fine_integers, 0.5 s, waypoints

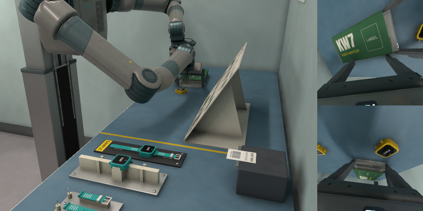R 464 310 26, -5 70 -71, -100 -7 0, 116. L 388 406 43, 2 32 -95, -12 -94 -32, 120. Base. Camera 769 -1069 472, -30 88 -38, 95 32 -1
46428,30991,2591,-18334,17065,7591,11636,38820,40591,4331,-28062,1660,46,12046,0,0,0

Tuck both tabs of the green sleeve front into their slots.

46203,31015,2191,-18508,17012,7489,10618,39603,40690,4219,-28026,1004,-91,12009,8,7,-1
